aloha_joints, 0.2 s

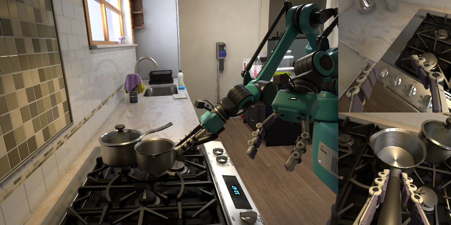R joints -32 43 137 147 -49 45, 709 125 155, 78 0 -63, 0 -100 0, 23. L joints 20 6 133 156 -45 32, 533 438 257, 57 51 -64, 67 -75 0, 71. Torso joints 264. Camera 737 919 497, 1 -96 -27, -100 1 -6
[0.348, 0.109, 2.328, 2.727, -0.778, 0.558, 0.62, -0.562, 0.746, 2.383, 2.563, -0.850, 0.785, 0.20, 0.264]

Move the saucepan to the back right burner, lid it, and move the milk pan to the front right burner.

[0.348, 0.110, 2.328, 2.727, -0.778, 0.558, 0.62, -0.503, 0.645, 2.502, 2.600, -0.820, 0.724, 0.00, 0.264]
